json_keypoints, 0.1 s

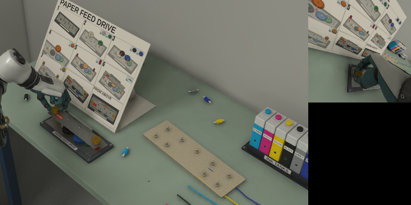R 574 -404 55, 1 -3 -100, 10 -99 3, 13, tips 18 32 123, 24 57 124, 6 64 126, -11 43 56, -22 42 51. Base. Camera -628 -332 1042, 74 -24 -63, -28 -96 5
{"arm": {"points": [572.8, -400.8, 174.7, 571.8, -387.6, 54.3, 575.2, -420.7, 55.2], "thumb": [17.9, 32.4, 123.0], "index": [23.8, 57.1, 123.9], "middle": [5.5, 64.4, 125.9], "ring": [-10.5, 42.6, 55.8], "little": [-22.1, 42.3, 50.7]}, "base": [0.0, 0.0, 0.000]}

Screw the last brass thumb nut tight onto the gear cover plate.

{"arm": {"points": [570.4, -399.9, 174.0, 569.1, -393.9, 53.8, 570.3, -413.8, 54.4], "thumb": [19.9, 55.4, 114.0], "index": [21.4, 47.2, 119.8], "middle": [5.5, 43.4, 115.9], "ring": [-10.8, 42.8, 55.6], "little": [-21.7, 42.3, 50.5]}, "base": [-0.1, 0.1, 0.000]}
